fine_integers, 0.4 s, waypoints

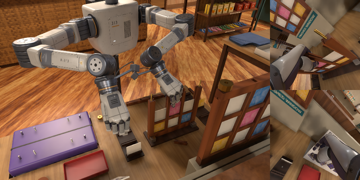R 657 -367 242, 0 0 -100, 97 -26 0, 3, tips 15 34 124, 16 59 125, 7 43 74, -10 40 66, -21 39 59. L 629 -92 183, 14 24 -96, -98 15 -11, 0, tips 15 -40 124, 17 -52 126, 7 -45 63, -10 -43 56, -22 -42 51. Base. Camera 1019 -579 719, -64 48 -60, 61 79 -3
65661,-36744,24232,-24898,-19070,17,255,1506,3381,12425,1595,5935,12526,657,4335,7387,-990,3990,6597,-2125,3905,5917,62904,-9210,18347,-18815,21665,1275,0,1489,-4000,12424,1656,-5168,12551,653,-4471,6290,-989,-4274,5593,-2176,-4186,5083,0,0,0

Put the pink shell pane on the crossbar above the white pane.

65637,-36734,24246,-24897,-19072,13,280,1550,3433,12424,1512,5866,12511,655,4337,7399,-998,4000,6529,-2099,3916,5914,62856,-9246,18225,-18807,21675,1266,0,1688,-4599,12224,1756,-4567,12351,652,-4419,6351,-1001,-4299,5587,-2123,-4146,5106,-1,-3,2
